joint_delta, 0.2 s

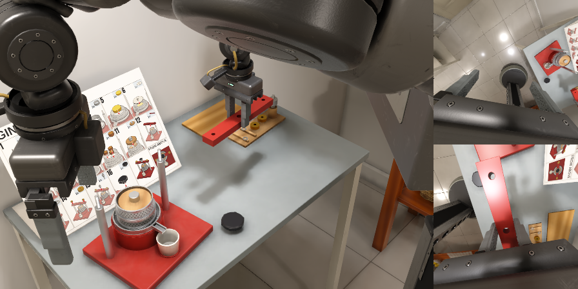R joints 85 51 -113 132 -71 -20 -61, 351 -318 225, 0 0 -100, 76 -65 0, 34. L joints 131 29 -127 95 -72 33 150, 547 283 518, 0 0 -100, 0 -100 0, 110. Torso joints 937. Base. Camera 375 672 909, 2 -79 -61, -100 -1 -2

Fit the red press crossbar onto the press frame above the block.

R537420502430507559506490 L500501500501500500500500 B500500500
